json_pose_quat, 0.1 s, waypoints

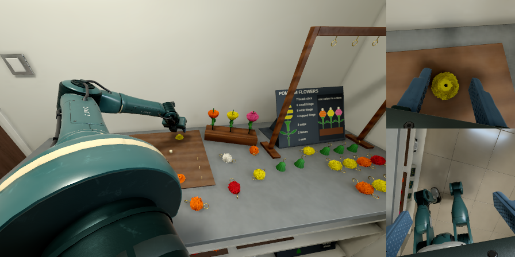R 388 -151 374, 0 0 -100, 0 -100 0, 110. L 407 669 61, 44 38 -81, 68 -73 3, 52. Base. Head 55 32. Camera 81 73 498, 49 69 -54, 82 -58 0
{"right": {"position": [0.388, -0.151, 0.374], "rotation": [0.000, 1.000, 0.000, 0.000], "gripper": 0.110}, "left": {"position": [0.407, 0.669, 0.061], "rotation": [0.099, -0.885, -0.351, -0.288], "gripper": 0.052}, "base": [0.000, 0.000, 0.000], "head": [0.955, 0.565]}

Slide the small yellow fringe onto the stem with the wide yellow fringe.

{"right": {"position": [0.388, -0.151, 0.373]}, "left": {"position": [0.407, 0.669, 0.057], "rotation": [0.099, -0.892, -0.336, -0.287]}, "head": [0.942, 0.560]}
